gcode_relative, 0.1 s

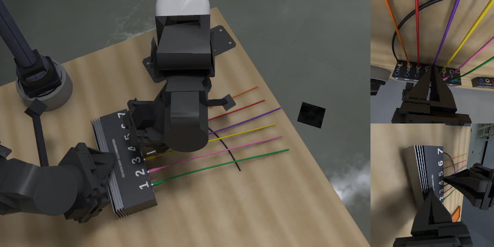R 224 58 58, 1 69 -72, -1 72 69, 0. L 240 148 28, -6 -54 -84, 99 -14 2, 5. Camera 496 88 643, -41 17 -90, 47 88 -4

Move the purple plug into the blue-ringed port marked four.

T2 G91 G1 X-1.1 Y0.4 Z0.2 A0.1 B0.3 C0.0 S0.0
